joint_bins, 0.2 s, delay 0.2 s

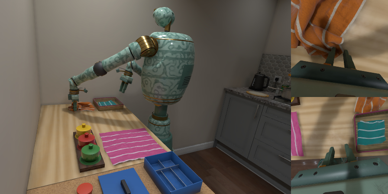R joints 36 -9 -73 102 70 -123 58, 267 161 191, 11 29 -95, 94 -35 1, 33. L joints 56 29 -69 32 93 -76 -96, 525 392 24, 0 -1 -100, -88 47 0, 26. Torso joints 451. Base. Camera -594 1129 537, 53 -80 -28, -81 -57 10

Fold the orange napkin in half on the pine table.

128 128 128 128 128 128 128 77 128 127 128 126 128 129 126 60 128 128 128 128
